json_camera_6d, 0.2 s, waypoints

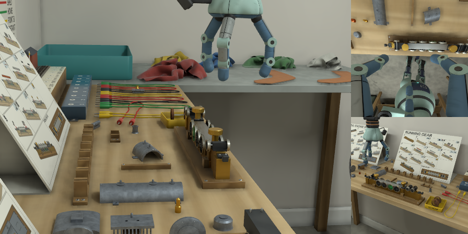R 100 -84 881, -3 97 22, 35 -20 91, 99, tips 0 -58 146, 50 29 147, -50 29 147. Base. Camera 304, 3 -97 -23
{"arm": {"position": [0.100, -0.084, 0.881], "rotation": [-0.936, -0.108, 0.336, 0.352, -0.199, 0.915], "gripper": 0.099, "thumb": [0.000, -0.058, 0.146], "index": [0.050, 0.029, 0.147], "middle": [-0.050, 0.029, 0.147]}, "base": [0.000, 0.000, 0.000]}

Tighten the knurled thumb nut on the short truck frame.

{"arm": {"position": [0.113, -0.105, 0.886], "rotation": [-0.936, -0.104, 0.337, 0.351, -0.204, 0.914], "gripper": 0.100, "thumb": [0.000, -0.058, 0.146], "index": [0.050, 0.029, 0.146], "middle": [-0.051, 0.029, 0.147]}, "base": [0.000, 0.000, 0.000]}
